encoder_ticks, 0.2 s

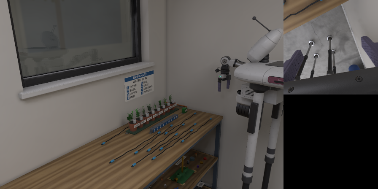R joints 96 108 -66 108 116 -106 19, 568 -257 1152, 0 0 -100, 0 -100 0, 110. Torso joints 654. Base. Camera -434 1386 1660, 75 -60 -28, -63 -77 -3
3144,3281,1301,3274,3366,842,2265,110,654,0,0,2048

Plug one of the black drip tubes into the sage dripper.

3111,3277,1284,3278,3364,830,2236,100,654,0,0,2048
